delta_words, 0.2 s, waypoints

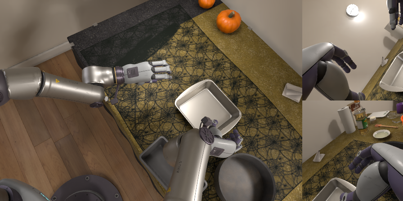R 282 681 183, 36 63 69, 85 10 -52, 57, tips 17 15 137, 26 88 138, 5 88 138, -15 89 134. L 65 680 381, 71 64 30, -69 72 8, 58, tips 17 -14 137, 26 -88 138, 6 -89 138, -15 -89 134. Camera 861, 4 92 39, 100 -4 0

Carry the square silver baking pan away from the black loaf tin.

R right 26 down 22 away 22 cw 1 tipleft 2 open 1t500500500i500501499m500500500r500500500 L right 41 down 18 away 1 tipaway 13 cw 9 tipleft 7 close 1t500500500i500500500m500500500r500500500
